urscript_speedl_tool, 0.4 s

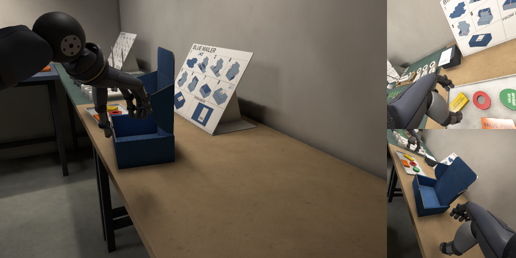R -149 202 596, 8 98 15, 45 -17 87, 67, tips 15 6 125, 21 88 125, 4 88 125, -13 88 121, -28 90 109. L -344 272 1187, 2 100 1, -57 2 -82, 59, tips 15 -10 124, 24 -84 126, 6 -84 125, -10 -40 66, -22 -39 60. Base. Camera 1170, 0 34 94, 100 -1 0

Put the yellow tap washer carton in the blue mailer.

speedl(in_tool([0.000, 0.000, 0.000, 0.00, 0.00, 0.00]), a=5) # right
rq_move(75) # right
set_thumb([0.000, 0.000, 0.000]) # right
set_index([0.000, 0.000, 0.000]) # right
set_middle([0.000, 0.000, 0.000]) # right
set_ring([0.000, 0.000, 0.000]) # right
set_little([0.000, 0.000, 0.000]) # right
speedl(in_tool([-0.051, -0.036, 0.027, -0.05, -0.04, -0.55]), a=5) # left
rq_move(98) # left
set_thumb([0.000, 0.000, 0.000]) # left
set_index([0.000, 0.000, 0.000]) # left
set_middle([0.000, 0.000, 0.000]) # left
set_ring([0.000, 0.000, 0.000]) # left
set_little([0.000, 0.000, 0.000]) # left
set_base([0.000, 0.000, 0.000])
